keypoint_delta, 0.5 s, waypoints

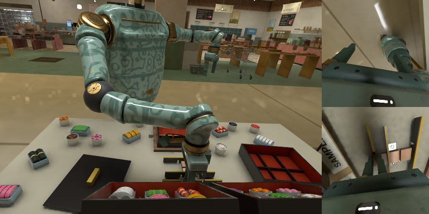R 114 419 383, 0 100 0, -6 0 100, 13. L 320 238 1072, -1 100 0, -62 0 -78, 110. Base. Camera 447, 3 42 91, 100 -7 0

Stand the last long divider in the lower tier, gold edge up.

R500500501500500512502500487 L500500500 B500500500
